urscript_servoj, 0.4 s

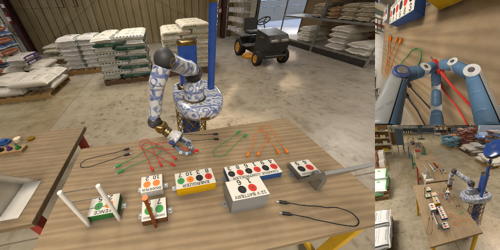R joints 33 54 -13 119 77 66 7, 427 -91 51, 41 69 -60, -31 -51 -80, 8, tips 0 -9 144, 12 4 145, -13 4 145. Torso joints 582. Base. Camera 1083 -172 714, -80 9 -60, 15 99 -6
servoj([0.5773, 0.9447, -0.2315, 2.0712, 1.3482, 1.1433, 0.1151])
rq_move(241)
set_thumb([0.000, -0.009, 0.144])
set_index([0.012, 0.004, 0.145])
set_middle([-0.013, 0.004, 0.145])
set_torso([0.582])
set_base([0.000, 0.000, 0.0000])

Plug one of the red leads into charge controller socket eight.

servoj([0.5688, 0.8509, -0.2506, 2.1070, 1.3081, 1.1605, 0.1756])
rq_move(255)
set_thumb([0.000, -0.009, 0.143])
set_index([0.002, 0.002, 0.141])
set_middle([-0.002, 0.002, 0.140])
